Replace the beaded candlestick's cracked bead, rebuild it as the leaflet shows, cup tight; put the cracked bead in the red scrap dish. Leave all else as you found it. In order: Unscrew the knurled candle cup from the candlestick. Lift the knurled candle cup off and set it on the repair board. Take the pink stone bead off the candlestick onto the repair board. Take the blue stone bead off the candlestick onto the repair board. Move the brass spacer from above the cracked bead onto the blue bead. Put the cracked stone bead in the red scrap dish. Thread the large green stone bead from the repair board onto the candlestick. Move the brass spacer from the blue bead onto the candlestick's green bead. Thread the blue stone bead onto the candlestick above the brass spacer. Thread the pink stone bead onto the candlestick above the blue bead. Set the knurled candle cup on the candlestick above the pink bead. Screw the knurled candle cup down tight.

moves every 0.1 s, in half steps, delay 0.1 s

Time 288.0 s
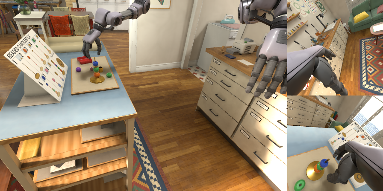C535 R438589472500600500435500424055t515512624i524582625m505581625r489540566l473538559e505532552 L586551345500600500550500586096t515512623i526395624m505394625r484394622l460398603e622518441

R506494487
R501498496
hold
hold
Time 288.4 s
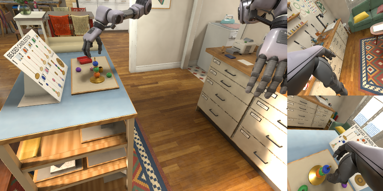C535 R439587470500600500435500424055t515512624i524582625m505581625r489540566l473538559e506532551 L586551345500600500550500586096t515512623i526395624m505394625r484394622l460398603e622518441

R500514500t500503500i500498500m500498500
R500532500t500506500i500495500m500495500
R502550500t500509500i499492500m500491500
R500560498t500511500i499490500m500489500
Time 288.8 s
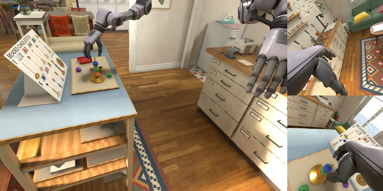C535 R440594470500600500435500424045t515517624i523577625m505577625r489540566l473538559e506532549 L586551345500600500550500586096t515512623i526395624m505394625r484394622l460398603e622518441

R500550500t500511500i499489500m500489500
R500530500t500510500m500495500
R500514502t500503500i500495500m500495500
Rt501501499i500499499m500498499
